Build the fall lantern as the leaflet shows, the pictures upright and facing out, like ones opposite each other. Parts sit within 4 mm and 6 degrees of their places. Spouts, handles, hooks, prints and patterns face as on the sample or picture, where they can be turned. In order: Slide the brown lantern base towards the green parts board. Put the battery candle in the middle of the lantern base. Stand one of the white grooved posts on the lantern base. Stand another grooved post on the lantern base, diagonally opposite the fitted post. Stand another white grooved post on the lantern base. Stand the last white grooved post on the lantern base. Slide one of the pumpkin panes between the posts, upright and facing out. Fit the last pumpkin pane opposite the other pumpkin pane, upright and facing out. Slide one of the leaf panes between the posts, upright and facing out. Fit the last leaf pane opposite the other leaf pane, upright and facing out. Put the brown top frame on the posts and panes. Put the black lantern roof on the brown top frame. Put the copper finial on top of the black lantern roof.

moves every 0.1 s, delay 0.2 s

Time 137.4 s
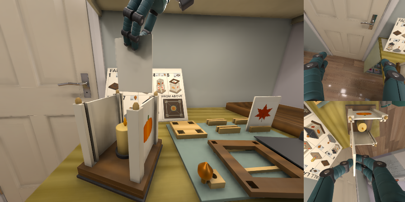C514 R490482321451587509472494404000t500491645i512506646m488506646e571410266 L383474283486564576598499518126t500575645i512426647m488426647e359493201 E500514

hold
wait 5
R500501500
hold
R500502500
R500503500
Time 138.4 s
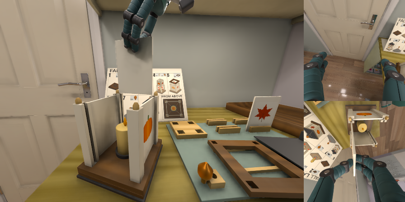C514 R490482321451587509472494404000t500491645i512506646m488506646e571410266 L383474283486564576598499518126t500575645i512426647m488426647e359493201 E500514

hold
R500502500
hold
hold
hold
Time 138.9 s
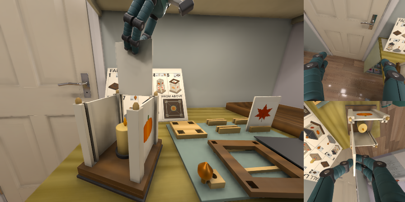C514 R490484321451587509472494404000t500491645i512506646m488506646e571411266 L383474283486564576598499518126t500575645i512426647m488426647e359493201 E500514

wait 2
R500504500
R500509500
R500514500500500499500
R500517501
R500524500
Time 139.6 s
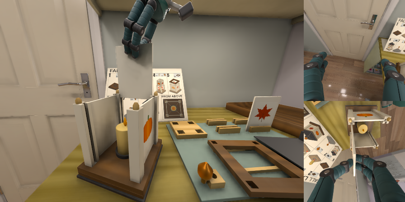C514 R490486321452587509472494404000t500491645i512506646m488506646e571411267 L383474283486564576598499518126t500575645i512426647m488426647e359493201 E500514

R501529500
R501532501
R500532501
R500532500
R500531500
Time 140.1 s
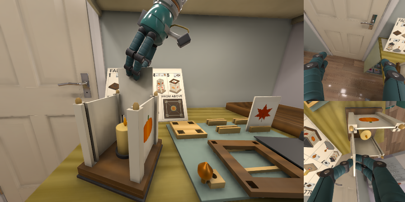C514 R491499321452587509472494404000t500491645i512506646m488506646e570416271 L383474283486564576598499518126t500575645i512426647m488426647e359493201 E500514

R501527500
R501521501
R500515501
R500510501
R501506501
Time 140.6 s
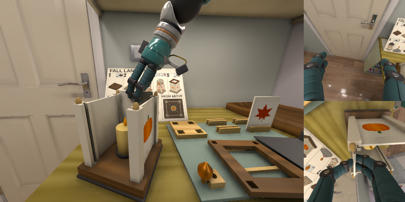C514 R491514321452587509472494404000t500491645i512507646m488506646e568422276 L383474283486564576598499518126t500575645i512426647m488426647e359493201 E500514

R501503501
hold
Rt500518491m500483491
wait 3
Rt500509496i500492497m500491496
Rt500500499i500499500m500499500
Rt500498500i500501500m500501500
Rt500497500i500503500m500503500
Rt500497500i500504499m500504499
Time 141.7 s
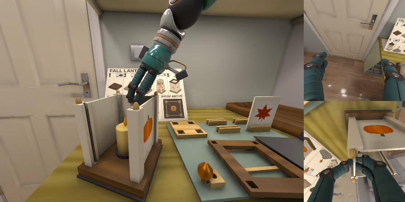C514 R491517321452587509472494404000t500490645i512508647m488507647e567423277 L383474283486564576598499518126t500575645i512426647m488426647e359493201 E500514

Rt500492500i500509499m500510499
Rt500487501i500515500m500516500
Ri500513501m500513501
Ri500508501
Rm500503500
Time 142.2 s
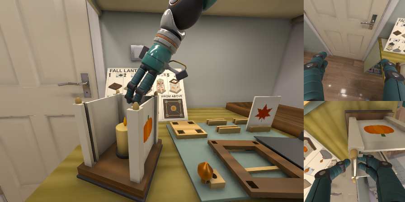C514 R491517321452587509472494404022t500480645i512519646m488519646e567423277 L383474283486564576598499518126t500575645i512426647m488426647e359493201 E500514

hold
hold
R500497499
R500491499
R501482500
R502475500
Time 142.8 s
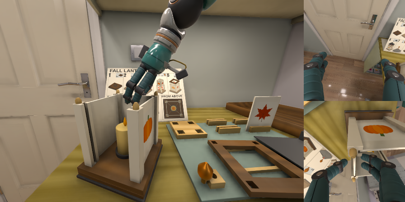C514 R491517321452587509472494404032t500475646i512523647m488524647e567423277 L383474283486564576598499518126t500575645i512426647m488426647e359493201 E500514

R511470501500499500500
R525470504501498499500
R540473507501497499500e530492485
R550479508501496499500e536498486
R556486509501495498500
